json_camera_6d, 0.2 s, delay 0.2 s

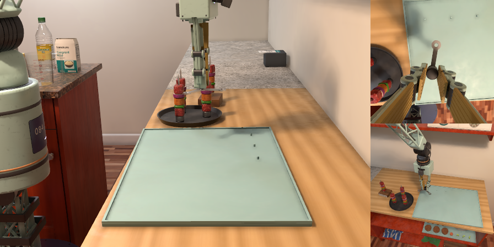R 45 -125 1216, 4 96 28, -26 28 -92, 24. Base. Camera 1308, -3 -95 -30
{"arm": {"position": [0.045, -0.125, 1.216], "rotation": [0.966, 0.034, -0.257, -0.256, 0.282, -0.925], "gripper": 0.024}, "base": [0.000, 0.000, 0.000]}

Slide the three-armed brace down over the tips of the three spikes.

{"arm": {"position": [0.029, -0.178, 1.307], "rotation": [0.988, 0.018, -0.156, -0.155, 0.297, -0.942], "gripper": 0.001}, "base": [0.000, 0.000, 0.000]}
